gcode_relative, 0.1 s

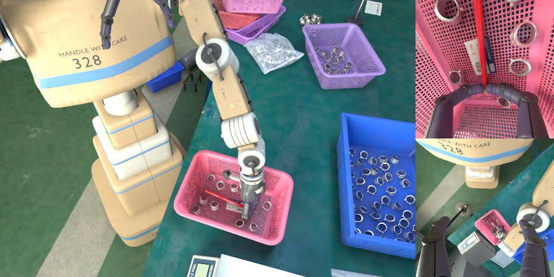R 279 50 467, 0 0 -100, 0 100 0, 126, tips 0 -74 146, 0 74 147. L 596 181 7, 27 -4 -96, -52 84 -18, 2, tips 0 10 130, 0 -8 130. Camera 830 -100 837, -52 29 -81, 50 87 0

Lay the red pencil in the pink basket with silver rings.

T2 G91 G1 X0.0 Y0.0 Z0.0 A0.0 B0.0 C0.0 S0.0
T2 M100 (thumb) 0.0 2.1 1.1
T2 M100 (index) 0.0 -3.5 2.0
